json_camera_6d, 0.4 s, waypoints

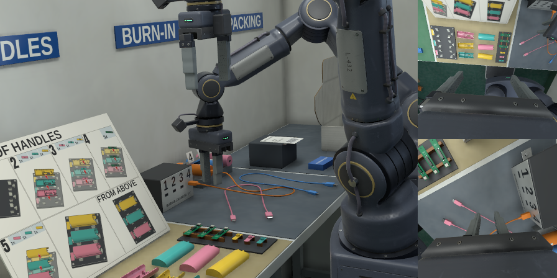R 8 95 1473, 5 98 21, -65 -13 75, 31. L 0 -111 1104, 6 98 21, 49 -21 84, 110. Base. Camera 488, -6 -98 -21
{"right": {"position": [0.008, 0.095, 1.473], "rotation": [-0.755, 0.170, -0.633, -0.654, -0.126, 0.746], "gripper": 0.031}, "left": {"position": [0.000, -0.111, 1.104], "rotation": [-0.867, -0.054, 0.495, 0.495, -0.215, 0.842], "gripper": 0.110}, "base": [0.000, 0.000, 0.000]}

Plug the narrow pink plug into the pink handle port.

{"right": {"position": [0.029, 0.111, 1.437], "rotation": [-0.331, 0.216, -0.919, -0.942, -0.016, 0.336], "gripper": 0.031}, "left": {"position": [0.000, -0.111, 1.104], "rotation": [-0.867, -0.054, 0.496, 0.495, -0.215, 0.842], "gripper": 0.110}, "base": [0.000, 0.000, 0.000]}
